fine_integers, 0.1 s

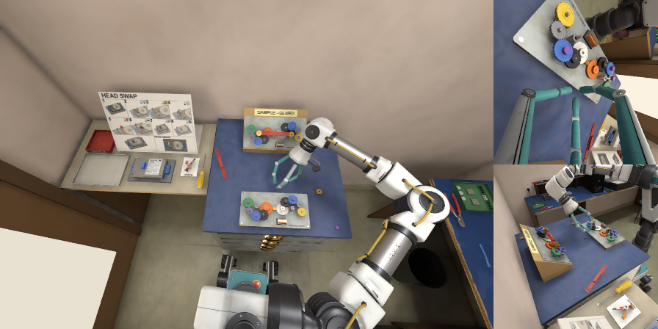R 480 -81 67, -46 40 -79, -13 85 50, 17, tips 0 -15 198, 13 7 198, -12 7 197. Base. Camera 111 1 909, 47 7 -88, 13 -99 0
47976,-8112,6652,3467,-26008,-6649,1676,0,-1545,19808,1288,731,19756,-1221,703,19732,0,0,0

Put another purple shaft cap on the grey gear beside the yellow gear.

48377,-8077,5857,1772,-27154,-5127,2553,0,-1898,19936,1644,919,19951,-1654,952,19907,14,-2,0
